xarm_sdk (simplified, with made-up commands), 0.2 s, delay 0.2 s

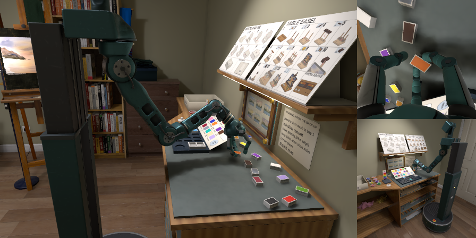R 607 68 874, 26 -14 -96, -83 47 -29, 34, tips 0 -29 153, 20 11 153, -20 12 154. Base. Camera 186 -849 1361, 13 94 -32, 99 -13 3
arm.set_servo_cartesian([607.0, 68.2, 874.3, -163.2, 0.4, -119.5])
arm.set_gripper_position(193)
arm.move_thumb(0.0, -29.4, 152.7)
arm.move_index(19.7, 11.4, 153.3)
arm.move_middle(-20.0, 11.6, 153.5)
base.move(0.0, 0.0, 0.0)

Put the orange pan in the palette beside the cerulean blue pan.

arm.set_servo_cartesian([564.7, 113.4, 929.1, -155.6, 3.3, -110.2])
arm.set_gripper_position(109)
arm.move_thumb(0.0, -29.6, 152.7)
arm.move_index(11.1, 6.4, 149.9)
arm.move_middle(-11.8, 6.7, 150.2)
base.move(-0.2, 0.0, 0.0)
